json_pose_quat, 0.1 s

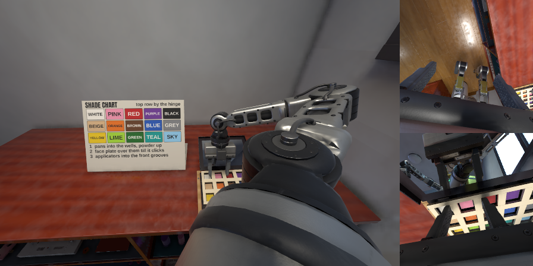R 193 -420 35, -15 24 -96, -85 -53 0, 57. L 442 145 370, 0 0 -100, 0 -100 0, 110. Base. Head -60 34. Camera 84 -77 466, 41 -72 -57, -87 -50 0
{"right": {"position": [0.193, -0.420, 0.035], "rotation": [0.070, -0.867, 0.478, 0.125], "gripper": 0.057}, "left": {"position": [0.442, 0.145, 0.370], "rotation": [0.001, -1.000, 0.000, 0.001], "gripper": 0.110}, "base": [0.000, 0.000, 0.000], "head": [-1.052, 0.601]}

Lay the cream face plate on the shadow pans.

{"right": {"position": [0.193, -0.420, 0.033], "rotation": [0.070, -0.867, 0.477, 0.125], "gripper": 0.047}, "head": [-1.050, 0.600]}
